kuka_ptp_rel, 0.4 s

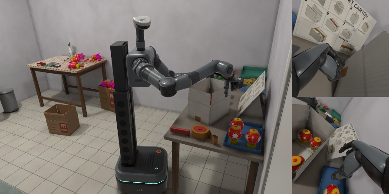R joints 53 64 -38 96 88 -63 -14, 657 -216 257, 6 3 -100, 65 76 7, 51, tips 17 0 124, 28 92 125, 6 43 74, -13 40 67. L joints 29 17 -4 75 70 -67 25, 662 103 95, -21 -88 -43, -97 12 23, 0, tips 23 -44 81, 24 -47 124, 6 -44 75, -13 -41 67. Torso joints 634. Base. Camera 325 -1570 820, -15 90 -40, 99 14 -5

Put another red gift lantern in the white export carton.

R: PTP_REL {A1 -1.80, A2 -1.22, A3 -2.22, A4 -11.39, A5 0.56, A6 2.93, A7 -5.98}
R: GRIP(51.0)
